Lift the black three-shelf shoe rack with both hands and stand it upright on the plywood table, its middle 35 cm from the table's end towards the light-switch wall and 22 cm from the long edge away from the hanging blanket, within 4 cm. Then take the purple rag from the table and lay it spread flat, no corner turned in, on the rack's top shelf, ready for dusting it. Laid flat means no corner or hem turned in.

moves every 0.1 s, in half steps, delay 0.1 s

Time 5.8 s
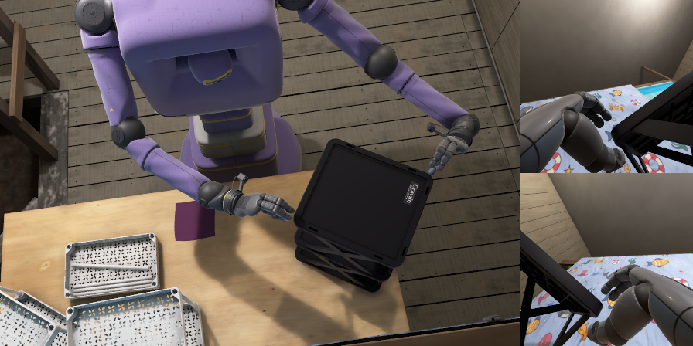C569 R496813342587531460528405488046t517509606i526571607m507571607e391816403 L586813369445514418507599512046t517491606i526429606m507429606e559818452

R533496487t500503500i500497500m500497500e553460493 L471496472t500497500i500503500
R522496491t500512499i500491499m500495500e542468496 L479496479t500488499i500509499m500505500
R513496496t500498500i500499500m500499500 L484496488t500502500i500501500m500501500
Ri500501500m500501500 Li500499500m500499500
hold
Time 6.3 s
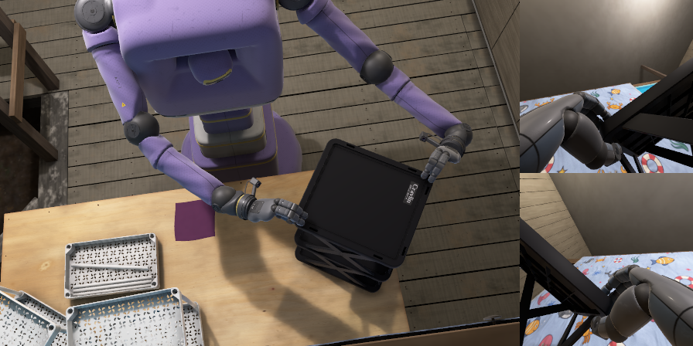C569 R503813339587531460528405488036t517515605i526567606m507567606e400809402 L581813364445514418507599512036t517485605i526433606m507433606e557819449

hold
Rt500505500i500495500m500495500 Lt500495500i500505500
Rt500505500i500495500m500495500 Lt500495500i500505500
Ri500495500m500495500
Rt500504500i500495500m500495500 L496496503t500496500i500499500
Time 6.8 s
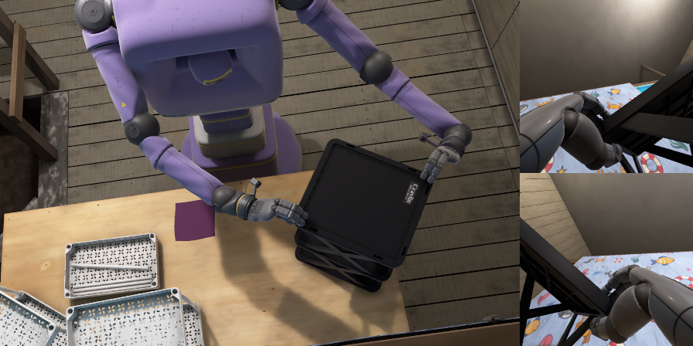C569 R502813339587531460528405488031t517517605i526564606m507564606e400809402 L581813364445514418507599512035t517483605i526432606m507432606e557819449

Ri500496500m500496500 Li500499500
Rt500503500i500495500m500495500 Lt500497500
Rt500503500i500495500m500501500 Lt500497500
Rt500504500i500495500
Ri500495500 Lt499497500
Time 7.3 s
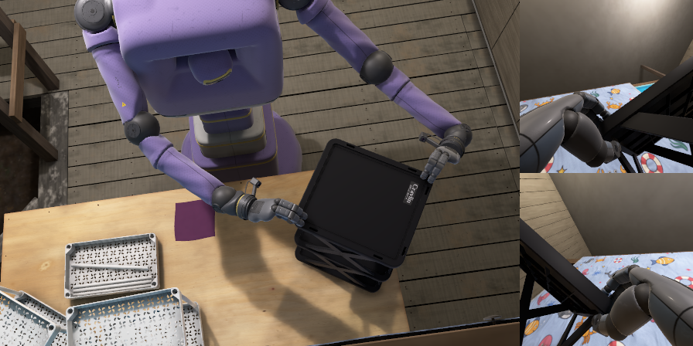C569 R502812339587531460528405488023t517521605i526560607m507560607e400809402 L581813364445514418507599512032t517479605i526431606m507431606e557818448

Rt500504500
Rt500499500 Lt500497500
hold
Lt500498500
Ri500499500m500499500 Lt500498500
Rt501515496i500489496m500494498 Lt500502500i500501500
Rt503529489i500480491m500488496 Lt501493498i500508499m500504500
Rt504537482i500473486m500484494 Lt502480492i500517495m500510498
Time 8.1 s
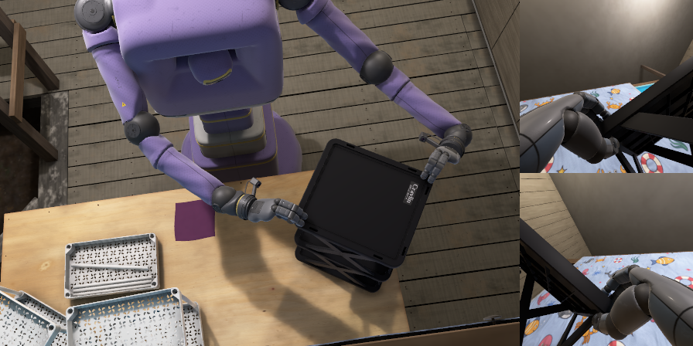C569 R502812339587531460528405488020t517523605i526559607m507559607e400809402 L581813363445514418507599512028t517475605i526431606m507431606e557818448

Rt504535483 Lt504468484i500526491m500514496
Rt504535482 Lt504472484i500525490m500513496
Lt504472485i500526490m500514497
hold
Lt504472484m500514496
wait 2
R498490504 L496492504
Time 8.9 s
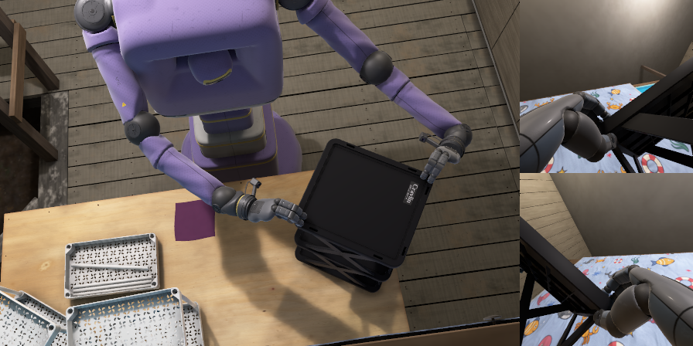C569 R502813339587530460528405489016t517526605i526558606m507558606e400809402 L581813363445513417507599511016t518468603i526436606m507436606e557818448

R498480504 L496482504
R498466504503500499500e492480489 L496468503
R497456505e489474486 L497456505
R495460506e492480489 L496460504
R496472504e498486495 L496472504
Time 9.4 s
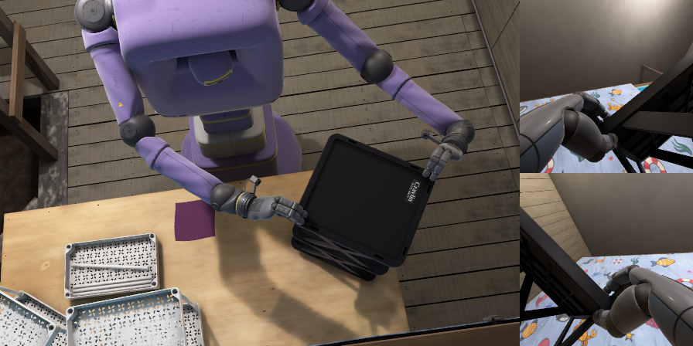C569 R503807339586531460528405488015t518526605i526557606m507557606e398806400 L582807363445514418507599512016t519469604i526437606m507437606e557820450

R496482503e504490497 L494482504
hold
hold
L496494504
hold
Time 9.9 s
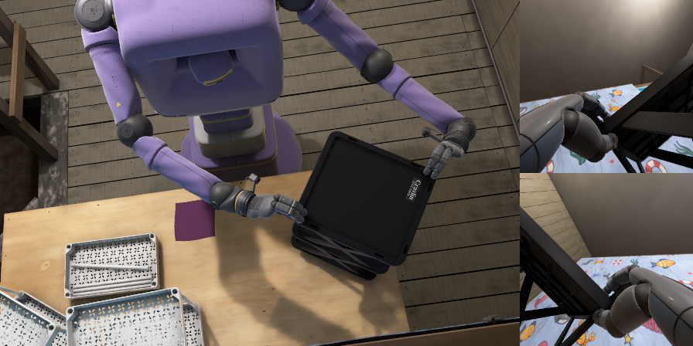C569 R502805339587531461528405488015t518526605i526557606m507557606e397805399 L581805363445514418507599512016t519469604i526437606m507437606e558820451

hold
hold
L492490507
hold
hold
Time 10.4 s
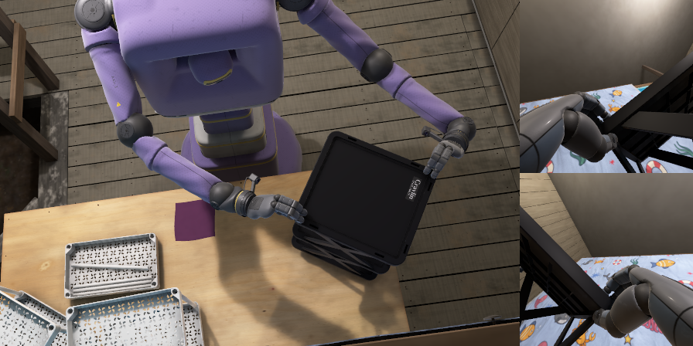C569 R502805339587531461528405488015t518526605i526557606m507557606e397805399 L581805364445514418507599512016t519469604i526437606m507437606e557820452

L494494504
hold
hold
hold
R487494503503500499500 L485494504
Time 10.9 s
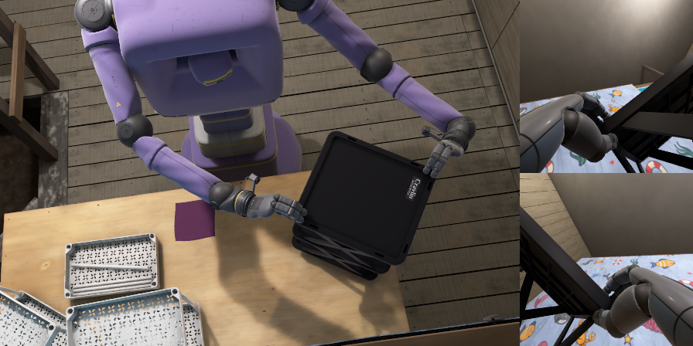C569 R502805339587531461528405488015t518526605i526557606m507557606e397805399 L581805364445514418507599512016t518469604i526437606m507437606e557821452

R476494499503498499500 L470494505499498497500t502470483i500524490m500512496
R457494492501496498500 L451496509499494497500
R444492488501492498500 L435494510498492499500
R429492485501490498500 L419494511500490500500e463558547
R419492482501490498500 L411494514500488500500e461554552
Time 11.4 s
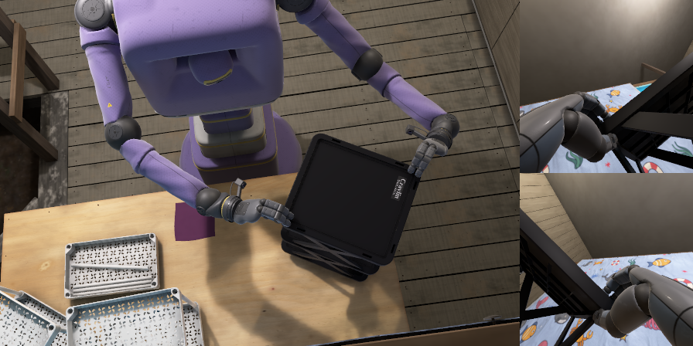C569 R491805336589531466529405489016t518526605i526557606m507557606e387802396 L567805365450514415507599513016t518469604i526437606m507437606e551833462

R416494480500490500500 L405494515498488499500e455550545
R417494479500488500500 L404492513498488499500e454542538
R419496480501488498500 L405494511499490497500
R419496480503490499500 L407496512499490497500
R419500482502490501500t502535481m500487495 L407498512498488499500
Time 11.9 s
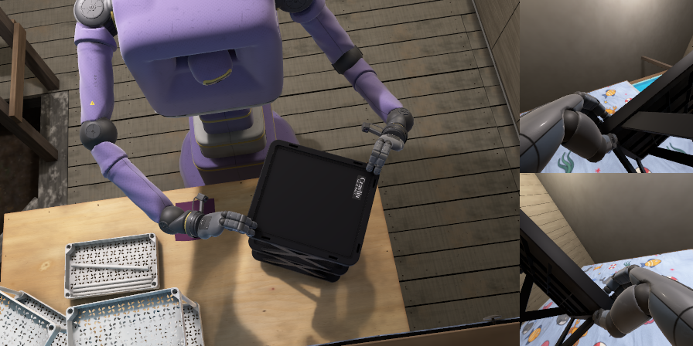C569 R469805330592531476530405492016t518526605i526557606m507557606e375796393 L542805367460514410505599513016t518469604i526437606m507437606e538845473

R420500480500490500500 L407500512498490499500e456526525
R430506483501492498500 L416504512499492497500e464520522
R442510487501494498500 L433510509499492497500e463516515
R459514493503494499500 L452514507498494499500
R473518496 L470518505
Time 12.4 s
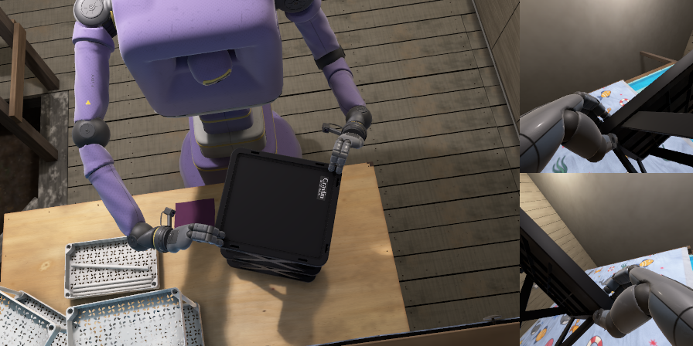C569 R453807325594530483530405495015t518526605i526557606m507557606e373795393 L523807369467514406504599513016t518469604i526437606m507437606e529850479

R487520500 L486520506501500498500
R494516504 L496518504501500498500
R498514504 L501516503
R499508502 L502510501
hold
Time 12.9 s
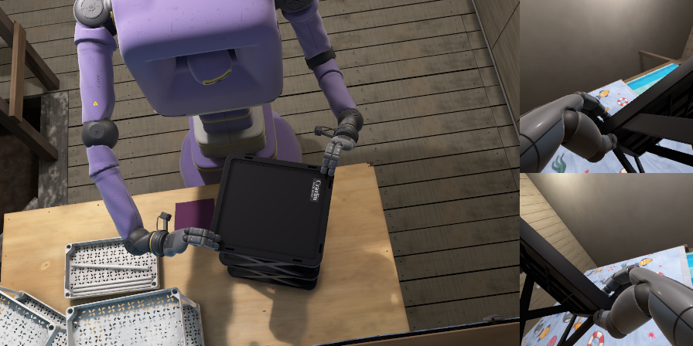C569 R451812325594530484530405495016t517525605i526557606m507557606e377798394 L520812369468514406504599513016t517469604i526437606m507437606e522852480

R499500502
L502500501
hold
R499500502501500503500t501528488i500481491m500490497 Lt502473485i500522491m500511497
Rt500510497i500493498m500497499 L502498501t501478490i500517494m500508498
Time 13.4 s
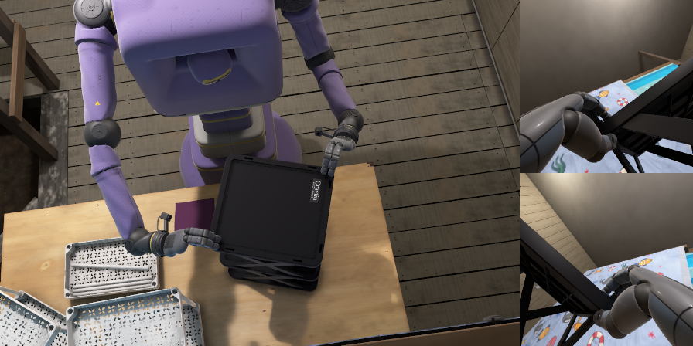C569 R451813325594530484529405496016t517525605i526557606m507557606e379799394 L520812369468513406504599513016t517469604i526437606m507437606e521852480

R499498502t500499500i500501500m500501500 Lt500486495i500511497m500505499
Rt500497500i500503500m500503500 Lt500495498i500504499m500502499
Rt500496500i500505500m500505500 Lt500501500i500499500m500499500
R498498504t499486500i500510500m500513500 Lt500502500i500497500m500497500
Rt499487500i500508500m500513500 Lt500504500i500495500m500495500
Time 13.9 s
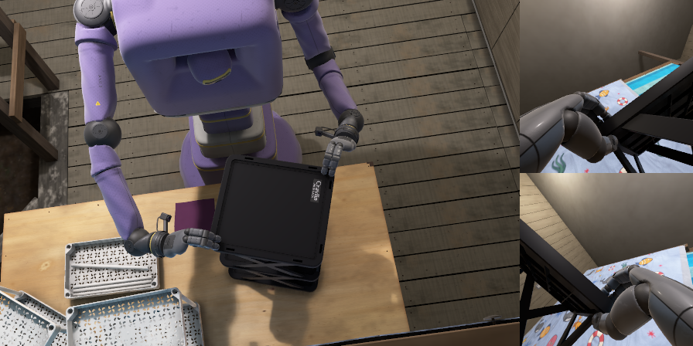C569 R451813324594531484530405495029t517519605i526564607m507564607e379799394 L520813369468514406504599513021t517471604i526435606m507435606e522852480

Rt500492500m500506500 Lt500517501i500490500m500490500
Rt500498500m500501500 Lt500517501i500493500m500492500
Rm500499500 Li500499500m500498500
Lt500505500i500504500m500504500
hold
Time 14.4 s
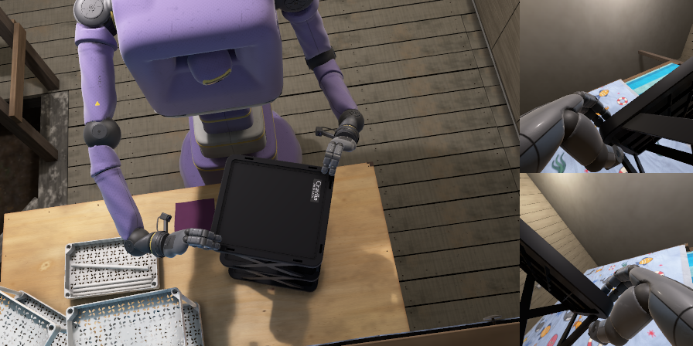C569 R451813324594531484530405495043t517511605i526569607m507569607e378798394 L520813369468514406504599513044t517488605i526429606m507429606e522852480

Lt500501500
hold
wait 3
R499496506 L502498501
hold
R499494506
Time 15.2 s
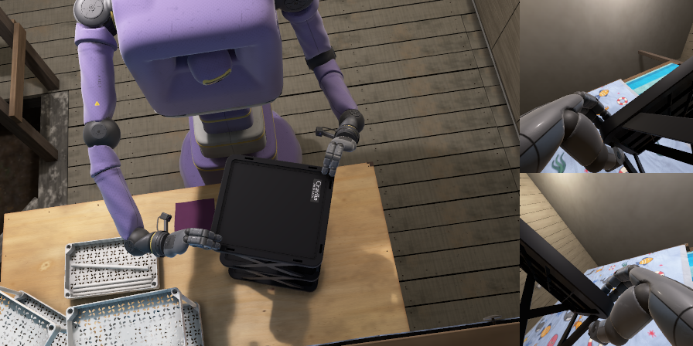C569 R451813325594531484530405495043t517511605i526569607m507569607e378798394 L521813369468514406504599513042t517489605i526431606m507431606e522852480

hold
hold
R489498508t500498500i500502500m500502500 L503496513t500502500i500498500m500498500
R478498509 L506496523
R458496513 L511496541
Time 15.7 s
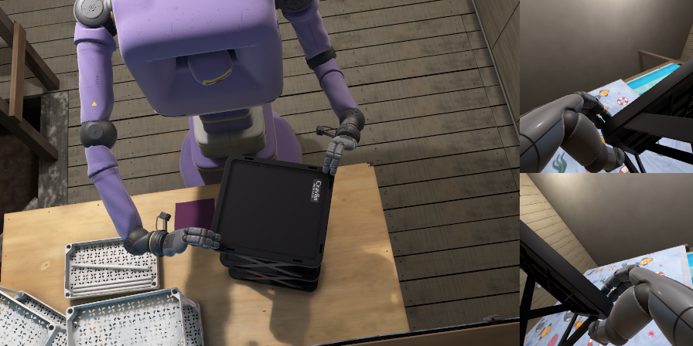C569 R449813325594531484530405495045t517510605i526570607m507570607e374798394 L522812371468514406504599513044t517490605i526430606m507430606e522852482

R445494515 L515500555
R436496517 L515502563503500499500e510496556
R435502519501500503500 L513506564506502501500e514492563
R445508520502502505500 L504516555513506502500e519486561
R460512518502502505500 L489526544518508500500e526482555
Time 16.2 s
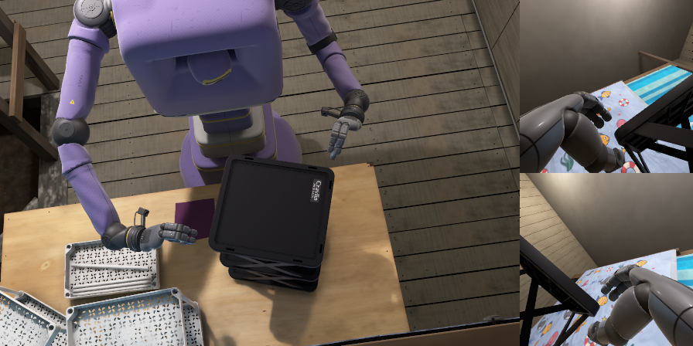C569 R433814329593533484532405494046t517509605i526571607m507571607e355796396 L525815386466519408504598519045t517490605i526429606m507429606e525850498

R473520518504502506500 L476536530524510501500e538476550
R484524519504504509500t500501500 L467542522529514501500t500499500
R488524519504504511500t501509499i500494499m500497499 L462542519531514500500t500491500i500505500m500503500
R491526518505504512500t500505500i500495500m500495500 L460540518531514500500t500495500m500505500
R491526518505504512500i500495500m500495500 L461538516530516502500t500499500i500502500m500502500
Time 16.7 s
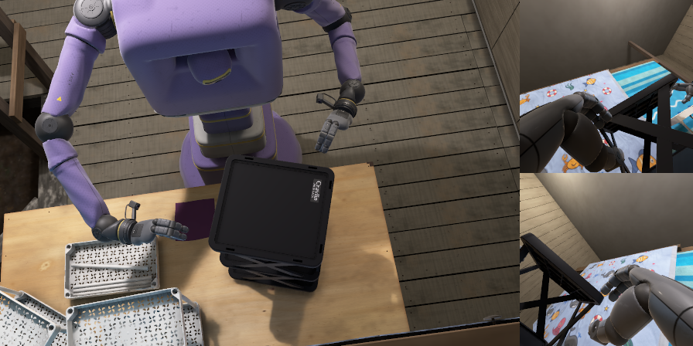C569 R429820333590540482539408490040t517513605i526569606m507569606e348796398 L517826393457540419507591541040t517486606i526431606m507431606e535844508

R489524517504504509500t500511499i500492499m500496500 L463534515529516501500t501488498i500509498m500505499
R492514512502504505500t500499500i500499500m500500501 L479520512518510500500t500501500i500501500m500500501
R497502505t500498500m500501500 L493504505506504501500t500489499i500508499m500504500e509494496
R499496502500500500500t500497500i500499500m500499500 L498498504t499503501i500501501m500501501e488510496
R496504507503500504500t500504500i500497500 L488506505509506500500t500498500i500502500e513492493
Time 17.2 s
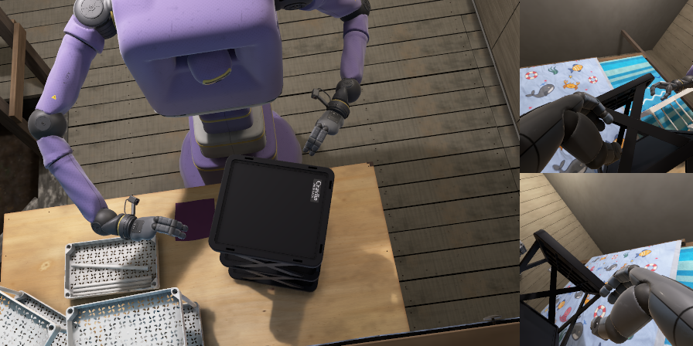C569 R427825335587546481543411486034t517516605i526565606m507565606e343796400 L510833395450552431510583555025t517479605i526438606m507438606e547835510

R493518514503502508500t500500501i500499500m500499500 L470520510522514500500t500505500i500499500
R489524517504504511500t500500501 L459526515529518501500t500503500i500499500
R490526520506506510500t500499500 L456526516529520501500
R490524520506506510500 L456522516529520501500
R490526520505504512500 L456520516529520501500
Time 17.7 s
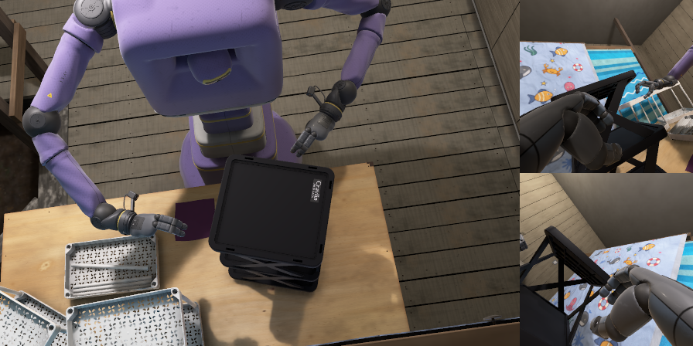C569 R424832339582554480551416480031t517517606i526564606m507564606e338796403 L500840399440566455520567572030t517483605i526437606m507437606e566819500

R488524519504504511500 L458518517526520502500
R490524520504504509500 L459516515524520501500
R490524520506504510500 L459514515523520498500
R491524518505504512500 L461512516523518498500
R489524517504506511500 L457512519523518498500
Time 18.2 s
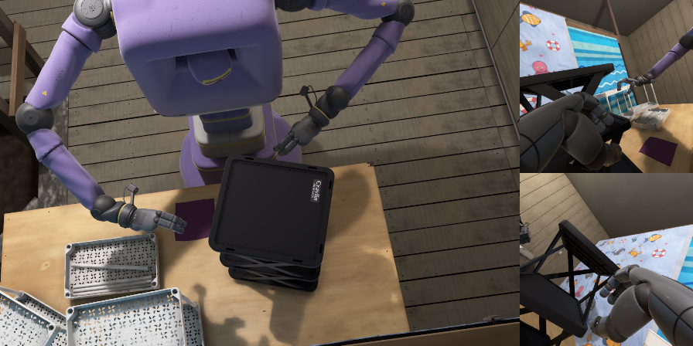C569 R422840344575563479558423474031t517517605i526564606m507564606e333796406 L490846404435574483534549580030t517483605i526437606m507437606e574806482

R488526521505506512500 L453512519523520498500
R488530525507504513500 L445510520524520496500
R488534525507506513500 L440512522525520495500
R487540527506508514500 L434514521525520490500
R483544530507508517500 L429516521525520486500
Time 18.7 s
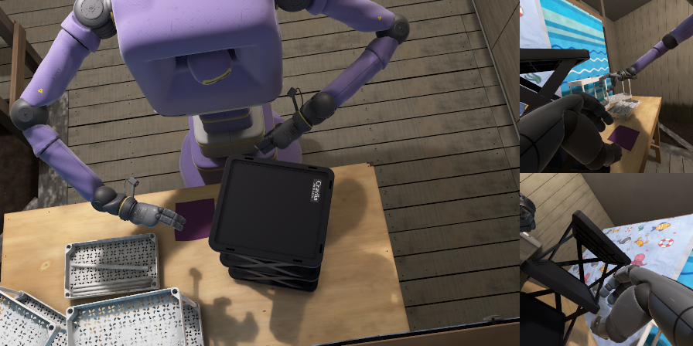C569 R419848349567572479564431467031t517517605i526564606m507564606e330796409 L477850409437577509549530582030t517483605i526437606m507437606e570813475

R483548534509508518500 L425520521522514482500
R483552534511508519500 L421526519521510477500
R483552534511510519500 L422534517518504473500
R483552534509510518500 L427540508512498470500
R486550533509510518500 L433544500509490469500
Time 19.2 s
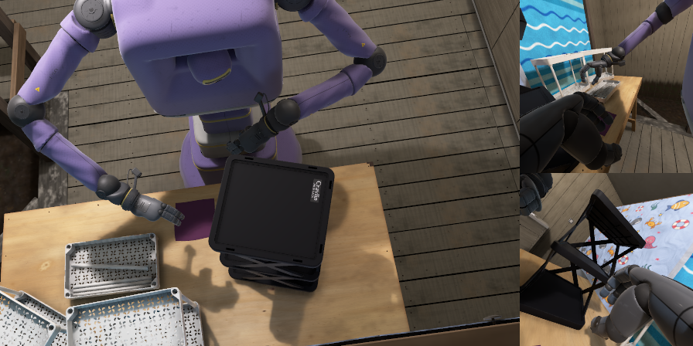C569 R413863358551584481572446456031t517517605i526564606m507564606e325799413 L457858414456585531560502580030t517483605i526437606m507437606e556827460

R488548530510512516500 L441546493504486469500
R490544529510512516500 L449548486500484469500
R491544527510512516500 L453550479497480470500
R492542525510512516500 L458552472495478473500
R494544526511514519500 L462556463493478474500
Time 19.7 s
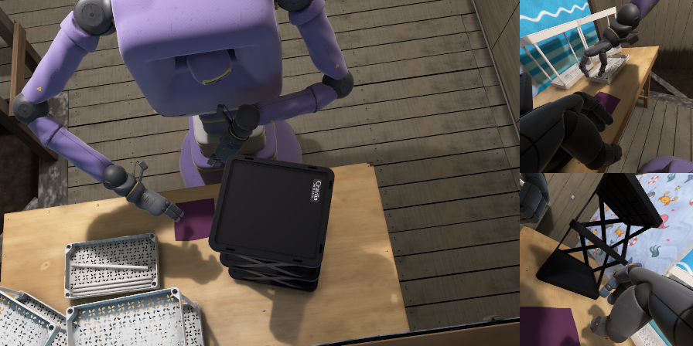C569 R409878366534593485573464442031t517517605i526564606m507564606e323810421 L441873408479594526543485589030t517483605i526437606m507437606e529840448

R496544527513514520500 L467558454490478475500
R496544527513516520500 L471556445488476479500
R496544525512518521500 L476556437485476481500
R497544528513520522500 L478554427481478484500e433498478
R499540524513518522500 L482548428482482487500
